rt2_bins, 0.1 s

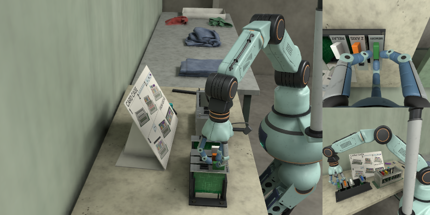R 315 522 1012, 0 -1 -100, 50 86 0, 20, tips 0 -19 145, 15 9 144, -15 9 145. Base. Camera 408 1546 1668, 7 -90 -42, -100 -8 1

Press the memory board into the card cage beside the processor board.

0 128 128 127 128 128 128 251 128 128 128 128 128 128 128 128 128 128 128 128
